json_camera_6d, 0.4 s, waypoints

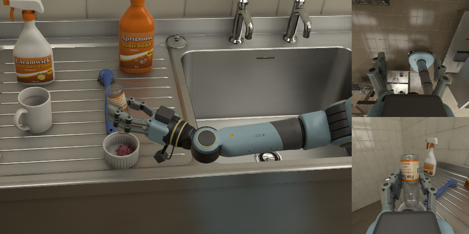R -139 -24 1364, -90 -38 20, 40 -58 71, 40. L -107 490 745, -7 74 67, -14 -67 73, 104. Camera 1959, 7 -74 -67
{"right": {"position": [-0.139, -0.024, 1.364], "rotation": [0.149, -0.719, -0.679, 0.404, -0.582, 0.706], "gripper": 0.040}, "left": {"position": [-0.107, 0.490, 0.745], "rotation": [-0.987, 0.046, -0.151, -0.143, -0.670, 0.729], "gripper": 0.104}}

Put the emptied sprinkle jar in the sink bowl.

{"right": {"position": [-0.145, -0.020, 1.372], "rotation": [0.151, -0.718, -0.679, 0.405, -0.582, 0.705], "gripper": 0.034}, "left": {"position": [-0.106, 0.490, 0.745], "rotation": [-0.987, 0.044, -0.153, -0.143, -0.670, 0.729], "gripper": 0.104}}
